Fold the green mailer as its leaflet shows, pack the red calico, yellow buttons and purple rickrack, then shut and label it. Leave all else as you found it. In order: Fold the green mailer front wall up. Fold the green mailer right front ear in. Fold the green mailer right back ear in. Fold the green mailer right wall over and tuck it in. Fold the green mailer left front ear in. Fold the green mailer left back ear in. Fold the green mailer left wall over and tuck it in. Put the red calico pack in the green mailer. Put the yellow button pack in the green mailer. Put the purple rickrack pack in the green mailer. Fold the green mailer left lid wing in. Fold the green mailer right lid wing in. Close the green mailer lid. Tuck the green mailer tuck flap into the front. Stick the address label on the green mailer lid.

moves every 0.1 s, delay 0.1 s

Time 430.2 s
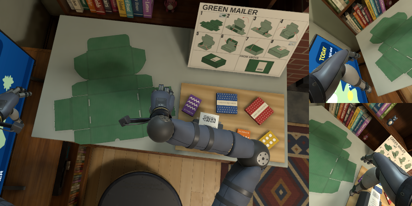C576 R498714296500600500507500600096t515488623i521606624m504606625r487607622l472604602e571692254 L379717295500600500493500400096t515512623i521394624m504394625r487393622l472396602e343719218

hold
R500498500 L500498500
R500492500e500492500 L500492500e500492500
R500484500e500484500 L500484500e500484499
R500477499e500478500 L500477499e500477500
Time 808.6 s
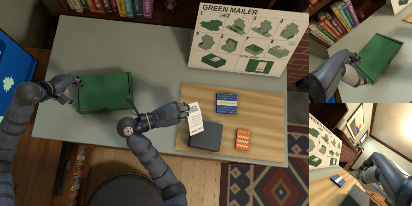C576 R523718296573564522561423520000t515539624i516553625m506544573r490540565l479539558e514742221 L420730312515597480468486406050t515485624i521421625m504420625r488420622l473418609e360718244

R476496499500481501500
R477497498500481501500
R478498498501481500500e511506489
R480498498501481500500
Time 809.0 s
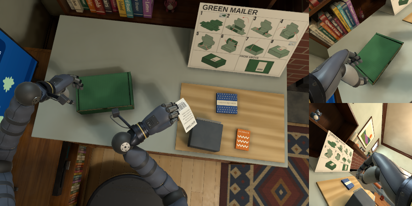C576 R512716297562565544553424538000t515539624i516553625m506544573r490540565l479539558e515745215 L420730312515597480468486406050t515485624i521421625m504420625r488420622l473418609e360718244

R482499497500480500500
R483500497500480500500
R483500497500481500500
R483500497500481500500e524499493
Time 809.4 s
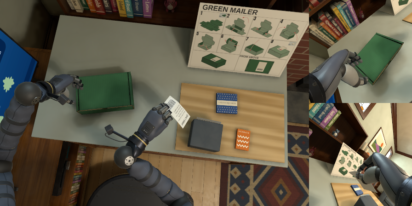C576 R503716296547564560539424551000t515539624i516553625m506544573r490540565l479539558e521748210 L420730312515597480468486406050t515485624i521421625m504420625r488420622l473418609e360718244

R483500497500480500500e528497495
R484500497500480501500e526497494
R484500497500481501500
R484500498500481500500
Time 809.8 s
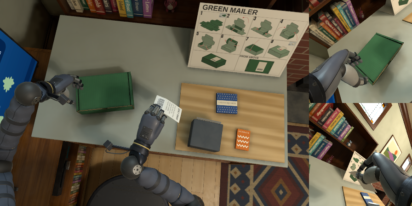C576 R495716295528565571524424560000t515539624i516553625m506544573r490540565l479539558e531747207 L420730312515597480468486406050t515485624i521421625m504420625r488420622l473418609e360718244

R484500498500481500500 L500500500
R484500498500480500500
R486500499500480501500
R488500501500480501500e531487500
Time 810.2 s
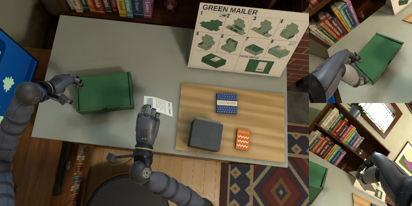C576 R487716295507565576505424564000t515539624i516553625m506544573r490540565l479539558e540746205 L420730312515597480468486406050t515485624i521421625m504420625r488420622l473418609e360718244

R489499502500481500500e532484502
R490500502500481500500e531482502
R490500502500480501500
R491500503500480501500
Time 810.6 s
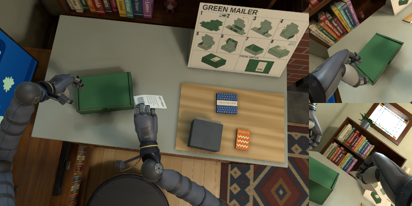C576 R481716295486565575487424564000t515539624i516553625m506544573r490540565l479539558e552739205 L420730312515597480468486406050t515485624i521421625m504420625r488420622l473418609e361718244

R491499504500480500500
R490500504500480500500
R490500503500480500500
R490500503500481500500
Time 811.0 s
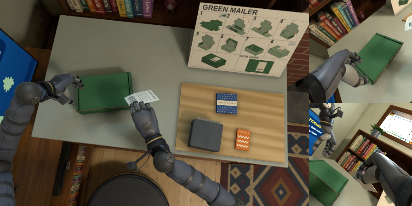C576 R476716296464565567470424557000t515539624i516553625m506544573r490540565l479539558e564730207 L420730312515597480468486406050t515485624i521421625m504420625r488420622l473418609e361718244

R490500504500481500500
R489500505500480501500
R490500507500480501500
R491501508500481500500
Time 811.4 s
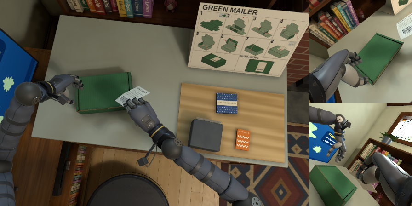C576 R471716297446564555455423546000t515539624i516553625m506544573r490540565l479539558e572717214 L420730312515597480468486406050t515485624i521421625m504420625r488420622l473418609e361718244

R491501510500482500500
R492502512500482500500
R492502512500482500500e491451532
R492502512500482500500
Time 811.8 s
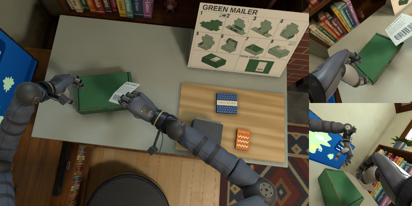C576 R467717301434564539445423533000t515539624i516553625m506544573r490540565l479539558e574695226 L420730312515597481468486406050t515485624i521421625m504420625r488420622l473418609e361718244

R490502510500481499500
R490501511500481499500
R490502511500482500500
R490503511499482500500
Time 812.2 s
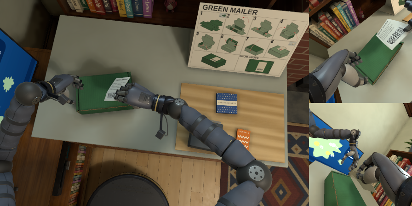C576 R462717305426564520438423516000t515539624i516553625m506544573r490540565l479539558e566682238 L420730312515597481468486406050t515485624i521421625m504420625r488420622l473418609e361718244

R490502511500482500500
R490501510500483500500
R494501505500489500500
hold
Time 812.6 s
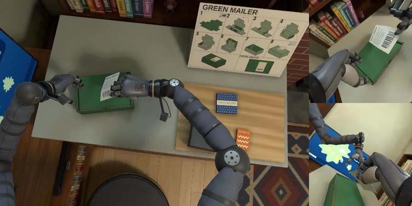C576 R459718309423564502436423502000t515539624i516553625m506544573r490540565l479539558e551680249 L420730312515597480468486406050t515485624i521421625m504420625r488420622l473418609e361718244

hold
hold
hold
R499500501
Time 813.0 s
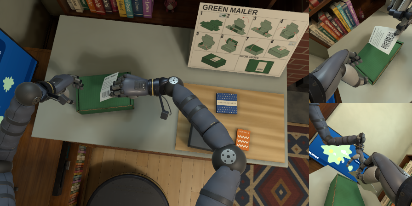C576 R458718309423564499436423500000t515539624i516553625m506544573r490540565l479539558e549681250 L420729312515597480468486406050t515485624i521421625m504420625r488420622l473418609e361718244

R498500502500497500500
R495501505500492500500
R494501506500491500500
R496501503
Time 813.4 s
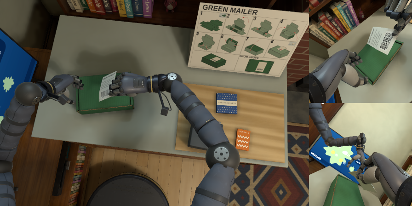C576 R457719310423564494436423495000t515539624i516553625m506544573r490540565l479539558e544681251 L420729312515597480468486406050t515485624i521421625m504420625r488420622l473418609e361718244

hold
hold
hold
hold
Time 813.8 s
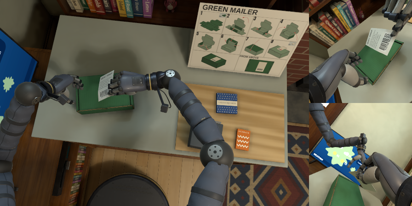C576 R457719310424564492436423494000t515539624i516553625m506544573r490540565l479539558e541682253 L420730312515597480468486406050t515485624i521421625m504420625r488420622l473418609e361718244

R494510503
R489520506500499500500
R488525506
R491523506
